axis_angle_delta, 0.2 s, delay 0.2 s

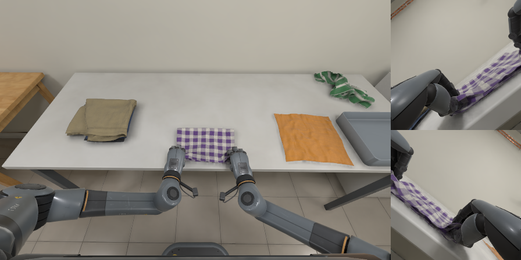R 490 -153 819, 68 4 -73, 73 5 69, 0, tips 17 41 122, 24 57 124, 6 56 123, -13 51 121. L 504 58 823, 68 -4 -73, -73 6 -69, 0, tips 15 -37 124, 24 -50 125, 6 -50 125, -13 -48 121. Base. Head 0 52. Camera 125 0 1464, 62 0 -78, 0 -100 0

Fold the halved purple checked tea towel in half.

right position: -0.8 -1.1 -0.1; rotation: 0.04 1.00 0.03 0.5; thumb: 0.1 1.0 -0.4; index: -0.1 -0.8 -0.3; middle: 0.0 -0.2 -0.1; ring: 0.0 0.0 0.0
left position: 0.0 0.0 -0.2; rotation: 0.71 0.69 0.13 0.1; thumb: 0.3 -2.0 -0.7; index: -0.1 1.2 -0.5; middle: 0.0 0.7 -0.4; ring: -0.1 -0.1 0.0
base: 0.0 0.0 0.0
head: -0.1 0.0
